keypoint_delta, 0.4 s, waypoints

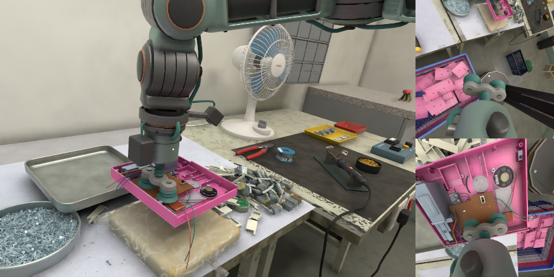R -48 241 390, -1 100 -1, 73 0 -68, 0. L -67 49 -33, 20 83 53, 96 -26 5, 40. Camera 338, 4 34 94, 99 -13 0

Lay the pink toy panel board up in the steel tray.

R460489539497501494506501510 L500500500
